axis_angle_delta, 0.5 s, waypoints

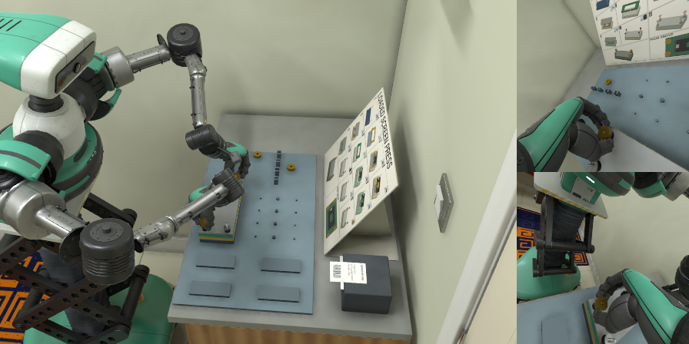R 420 -36 79, -1 0 -100, -71 71 0, 20, tips 15 29 124, 24 63 125, 7 65 126, -10 40 66, -21 39 59. L 481 154 79, -1 0 -100, -58 -82 0, 22, tips 16 -26 125, 24 -62 125, 6 -64 126, -10 -40 66, -21 -39 60. Base. Camera 680 -966 1080, -9 75 -66, 99 10 -2

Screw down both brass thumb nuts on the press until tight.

right position: 0.0 0.0 0.0; rotation: -0.01 -0.01 -1.00 55.2; gripper: 0.3; thumb: 0.2 1.2 -0.3; index: -0.1 -0.5 -0.1; middle: -0.1 -0.7 -0.2; ring: 0.0 0.0 -0.5; little: 0.2 0.0 -0.5
left position: -0.1 -0.1 0.0; rotation: -0.01 -0.01 -1.00 55.0; gripper: 0.3; thumb: 0.0 -1.3 -0.3; index: -0.1 0.6 -0.2; middle: 0.0 0.6 -0.2; ring: 0.0 0.0 -0.3; little: 0.0 0.0 -0.2
